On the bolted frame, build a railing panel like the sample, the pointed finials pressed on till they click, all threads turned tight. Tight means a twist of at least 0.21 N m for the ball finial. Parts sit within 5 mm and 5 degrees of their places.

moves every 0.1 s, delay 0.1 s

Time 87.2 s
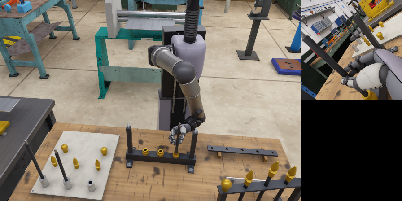C538 R530698431489501401401507511010t512531605i518553607m503554607r492534555e534630464

Rt500486500i501509499m500511499
Rt501486500i502508499m501509499
Ri502505499m502504499
Ri502501499m502499499
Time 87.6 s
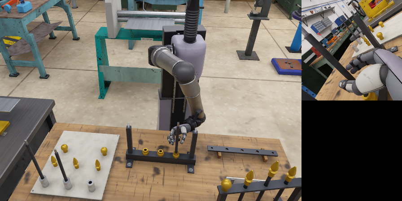C538 R530698431489501401401507511029t512522605i518562606m503564606r492534555e534630464

R500500501m501497500
hold
hold
hold
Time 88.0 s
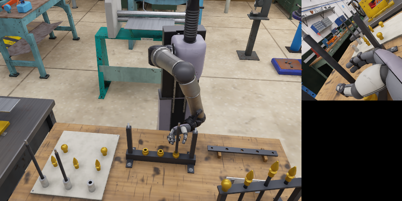C538 R530698431489501401401507511034t512517605i520563605m505563605r492534555e534630464

hold
hold
hold
R501499508
